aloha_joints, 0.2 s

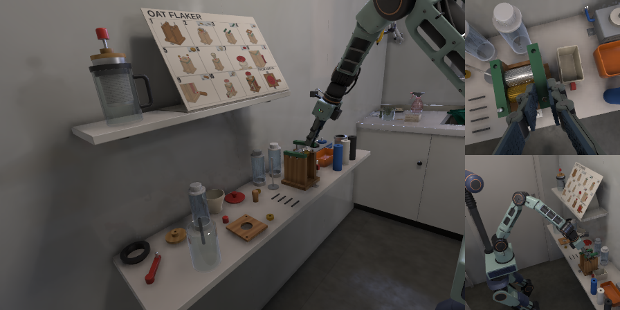R joints -5 33 -45 101 57 42 108, 587 -250 187, 46 -4 -89, 1 -100 5, 17. Torso joints 355. Base. Camera 108 597 480, 71 -62 -33, -68 -73 -11
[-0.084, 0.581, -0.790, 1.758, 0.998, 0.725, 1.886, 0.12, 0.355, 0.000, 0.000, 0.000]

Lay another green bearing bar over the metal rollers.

[-0.075, 0.588, -0.779, 1.763, 1.011, 0.716, 1.871, 0.06, 0.355, 0.000, 0.000, 0.000]
